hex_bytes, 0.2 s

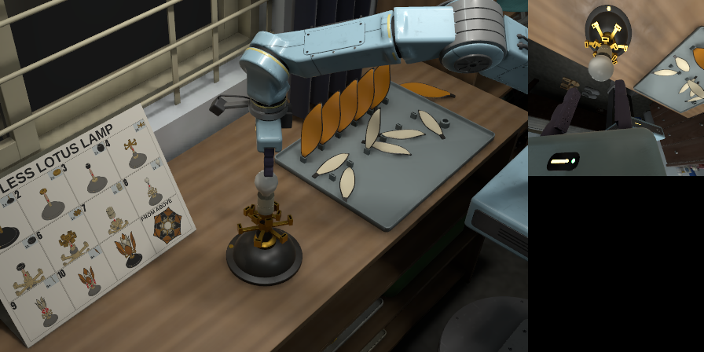R 22 862 1019, 0 100 0, -4 0 100, 55. Base. Camera 1139, 1 67 74, 100 -2 0

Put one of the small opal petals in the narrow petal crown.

7FF7FE7B58008008003D9800800800
